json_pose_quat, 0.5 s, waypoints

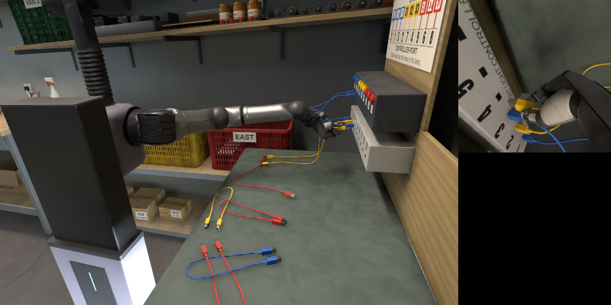R 482 -692 182, 51 -86 3, 7 1 -100, 3, tips 11 28 105, 13 50 106, 6 37 56, -8 35 50. Base. Camera -569 -594 521, 87 30 -39, 30 -95 -7
{"arm": {"position": [0.482, -0.692, 0.182], "rotation": [0.212, -0.160, 0.678, -0.685], "gripper": 0.003, "thumb": [0.011, 0.028, 0.105], "index": [0.013, 0.050, 0.106], "middle": [0.006, 0.037, 0.056], "ring": [-0.008, 0.035, 0.050]}, "base": [0.000, 0.000, 0.000]}

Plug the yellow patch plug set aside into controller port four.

{"arm": {"position": [0.479, -0.700, 0.183], "rotation": [0.233, -0.150, 0.686, -0.673], "gripper": 0.000, "thumb": [0.012, 0.035, 0.104], "index": [0.014, 0.043, 0.104], "middle": [0.006, 0.036, 0.058], "ring": [-0.008, 0.034, 0.051]}, "base": [-0.001, 0.000, 0.000]}
